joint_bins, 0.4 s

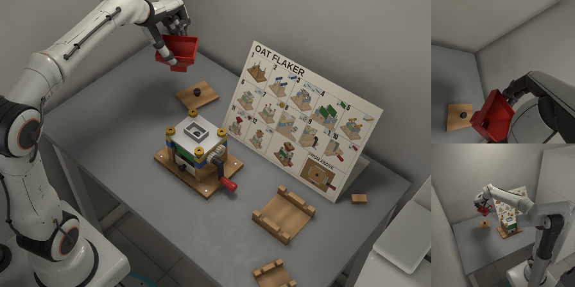R joints -17 -1 96 -23 48 -33, 646 143 1118, 25 -33 -91, 82 57 2, 85, tips 22 13 177, 33 119 178, 9 119 178, -14 60 80, -31 60 72. Torso joints 418. Base. Camera -110 -724 2101, 45 43 -78, 67 -74 -2

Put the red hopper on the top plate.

140 97 159 89 143 178 131 128 129 128 128 128 128 128 128 128 128 129 128 128 128 128 128 128 128 128
